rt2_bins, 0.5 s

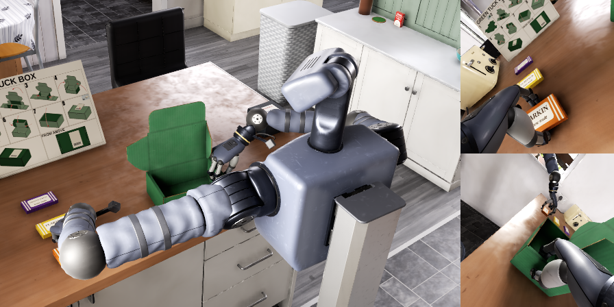R 503 -35 989, 3 15 -99, -5 99 15, 6, tips 16 41 123, 23 62 125, 6 61 124, -10 43 56, -22 42 51. L 468 464 954, 0 0 -100, -100 -9 0, 60, tips 15 -8 125, 24 -81 125, 6 -85 125, -10 -40 66, -21 -39 59. Base. Camera -736 804 2129, 67 -47 -57, -54 -84 6

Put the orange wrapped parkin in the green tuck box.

0 128 128 128 128 128 128 255 128 128 128 128 128 128 128 128 128 128 128 128 128 128 128 128 128 128 128 128 128 152 128 129 128 127 128 128 128 133 128 128 128 128 128 128 128 128 128 128
